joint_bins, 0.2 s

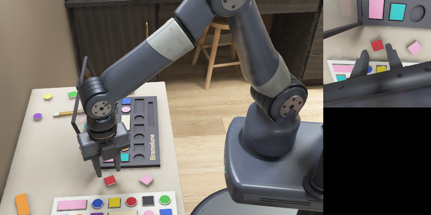R joints -27 36 86 0 59 87, 470 208 52, 0 -1 -100, -87 -50 0, 37. Torso joints 409. Base. Camera 252 829 781, 10 -76 -64, -99 -13 -1

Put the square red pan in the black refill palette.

127 133 130 128 122 126 85 128 128 128 128
